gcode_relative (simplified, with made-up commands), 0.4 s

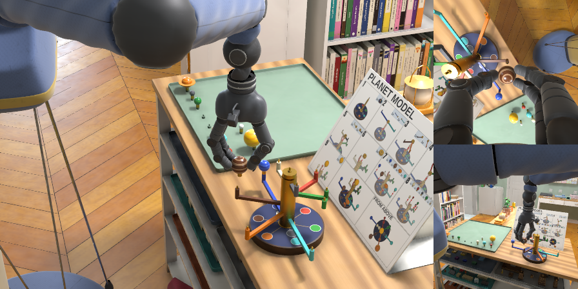R 562 -368 169, 0 -1 -100, -87 50 0, 30, tips 0 -26 177, 15 26 178, -15 27 179. Base. Camera 274 -1669 1047, 15 83 -53, 98 -18 -1

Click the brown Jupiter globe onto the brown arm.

G91 G1 X-7.3 Y-10.2 Z-17.8 A0.0 B0.0 C0.0 S15.0
